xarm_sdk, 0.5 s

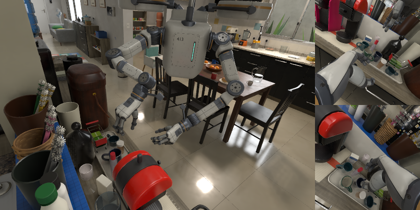R 527 -196 234, 4 -4 -100, 80 -59 6, 40, tips 15 19 124, 24 74 125, 6 74 125, -10 41 66, -21 39 59. L 386 -89 103, -8 -89 -45, -100 9 0, 51, tips 15 -14 125, 24 -80 125, 6 -80 125, -10 -40 66, -22 -39 59. Camera 1075 -9 694, -86 -10 -50, -16 99 7
right.set_servo_cartesian([527.4, -196.1, 233.9, 176.8, 0.3, 53.5])
right.set_gripper_position(358)
right.move_thumb(15.0, 18.8, 124.5)
right.move_index(24.1, 74.3, 125.1)
right.move_middle(6.3, 74.3, 125.3)
right.move_ring(-9.7, 40.5, 65.6)
right.move_little(-21.5, 39.3, 59.4)
left.set_servo_cartesian([385.6, -88.8, 103.3, -179.4, -63.0, -95.7])
left.set_gripper_position(450)
left.move_thumb(15.1, -14.0, 124.5)
left.move_index(24.1, -79.8, 125.4)
left.move_middle(6.2, -79.7, 125.4)
left.move_ring(-9.7, -39.9, 65.9)
left.move_little(-21.7, -39.2, 59.2)

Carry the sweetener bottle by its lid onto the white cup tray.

finish()
